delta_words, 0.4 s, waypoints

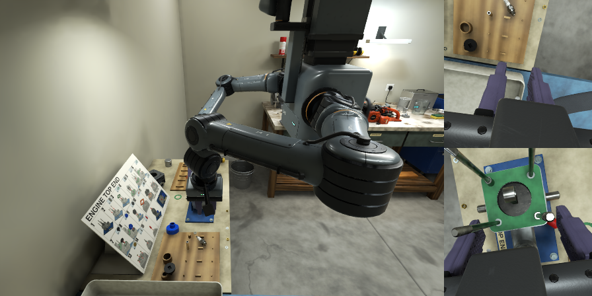R -101 635 873, -1 86 -50, -100 0 2, 92. L -45 468 504, 0 97 26, 100 0 -1, 30. Base. Camera 772, 0 46 89, 100 0 0

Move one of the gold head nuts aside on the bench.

R left 4 down 9 away 65 tipnear 13 cw 16 tipright 16 L away 1 B500500500
